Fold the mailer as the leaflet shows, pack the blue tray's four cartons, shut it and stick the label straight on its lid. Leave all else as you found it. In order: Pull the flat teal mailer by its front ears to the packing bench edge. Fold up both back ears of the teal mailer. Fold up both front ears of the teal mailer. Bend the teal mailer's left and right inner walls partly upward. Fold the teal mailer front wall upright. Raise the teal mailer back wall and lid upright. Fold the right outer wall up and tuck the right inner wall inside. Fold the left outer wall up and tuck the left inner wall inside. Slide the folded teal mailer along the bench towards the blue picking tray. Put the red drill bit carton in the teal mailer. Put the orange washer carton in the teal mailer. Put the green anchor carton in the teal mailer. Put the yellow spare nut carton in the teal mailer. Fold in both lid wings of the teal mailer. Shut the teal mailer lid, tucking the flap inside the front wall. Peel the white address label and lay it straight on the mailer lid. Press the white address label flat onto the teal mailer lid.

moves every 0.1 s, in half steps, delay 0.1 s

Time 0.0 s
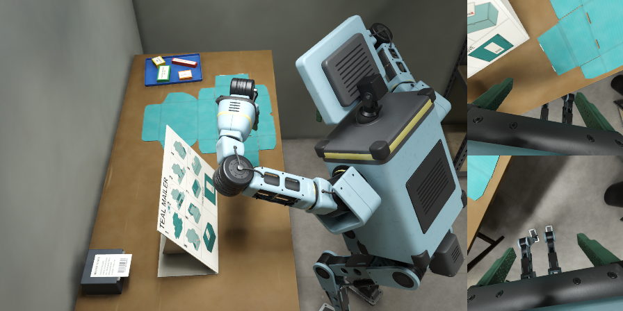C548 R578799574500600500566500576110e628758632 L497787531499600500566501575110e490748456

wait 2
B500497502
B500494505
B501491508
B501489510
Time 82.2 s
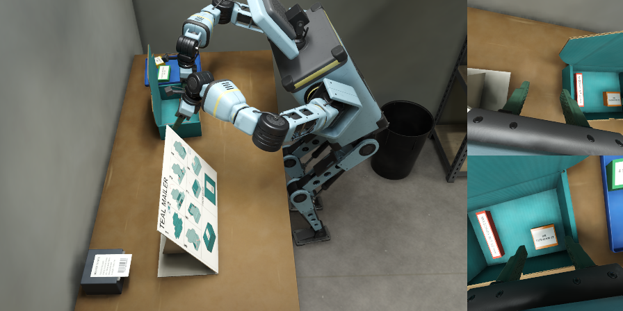C548 R436808630482598499492500600067e479759701 L436789556450587504508500600056e519750501

R492472596496560494500e523484557
R487492602496568494500
R478502599496572496500
R462502595496572496500
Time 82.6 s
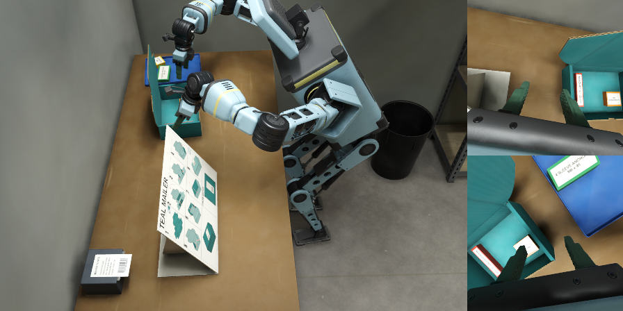C548 R434803650487599502537503593067e483756712 L436789556450587504508500600056e519750501

R446504585496572494500
R432506574496572494500
R424506570496572496500
R424510566496570496500
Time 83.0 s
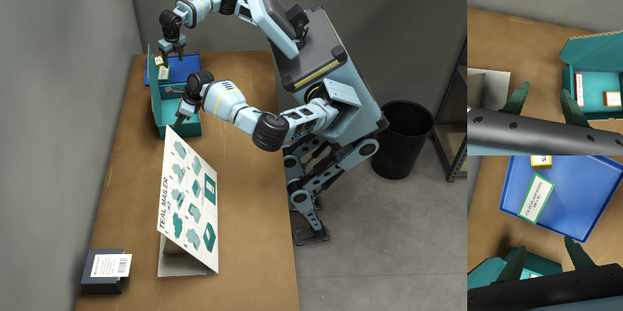C548 R421804668493600505580503560067e484758716 L436789556450587504508500600056e519750501

R430528560496572496500
R443546549498568496500
R463554529498556496500
R486550510498540498500
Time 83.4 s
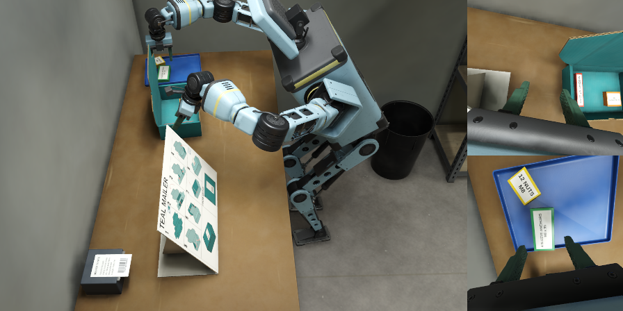C548 R408810680499600504599500513067e480762708 L436789556450587504508500600056e519750501

R498532502500522500500
hold
hold
hold
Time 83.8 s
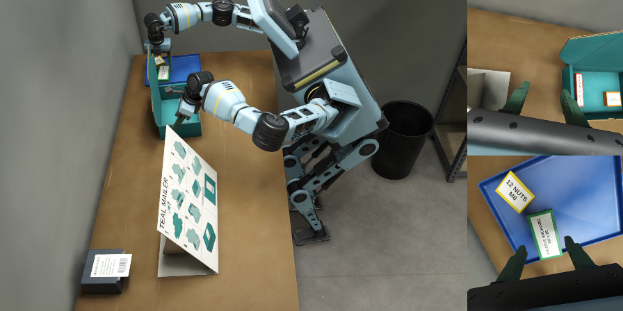C548 R407816680500600504600500499067e479766707 L436789556450587504508500600056e519750501

R502520500500496500500
R506542502e502512516
R504556502e502516512
R502554500500500500497
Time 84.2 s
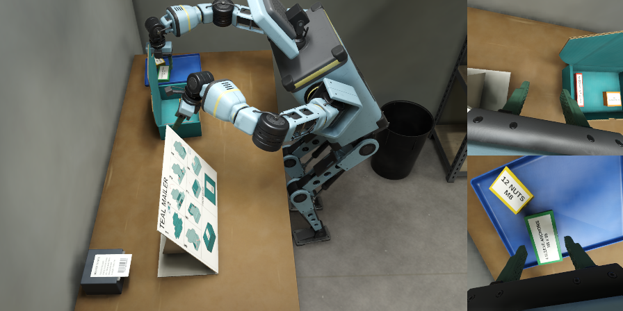C548 R408821680500600504600500500067e479767708 L436789556450587504508500600056e519750501

R502546500
R498528500498500502497
R500516500
R500506500500500500497
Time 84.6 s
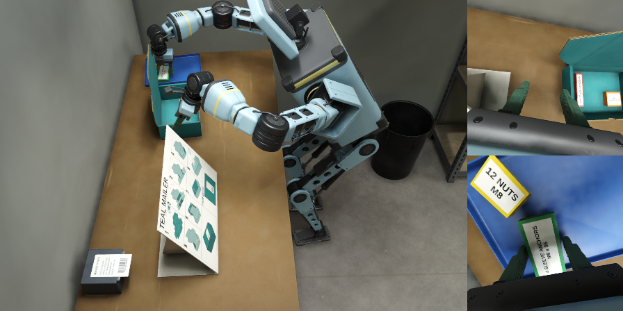C548 R408830680500600503600500500061e479771710 L436789556450587504508500600056e519750501

hold
R500500500500500500497
R500500500
R500500500500500500497
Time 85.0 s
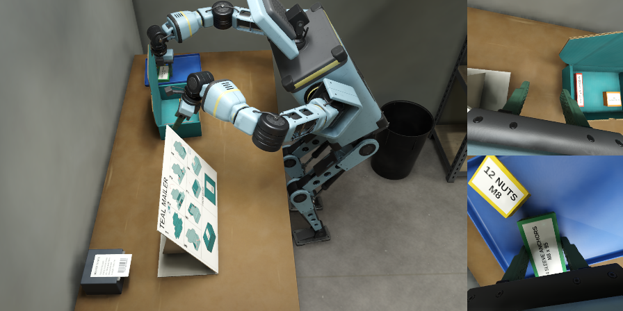C548 R408830680500600503600500500055e479771710 L436789556450587504508500600056e519750501

hold
R500500500500500500497
hold
R500494500
R500468500
R502436496500498500500
R516410480500486500500
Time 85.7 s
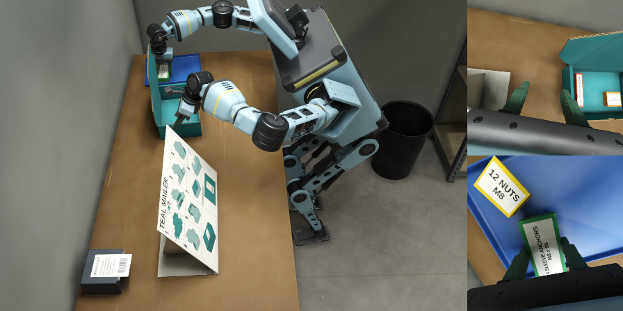C548 R408826681500600503600500500054e479771710 L436790556451587504508500600056e519750501

R535404461500472500500
R554422439500452500500
R566448426500438500500
R568462418500432500500
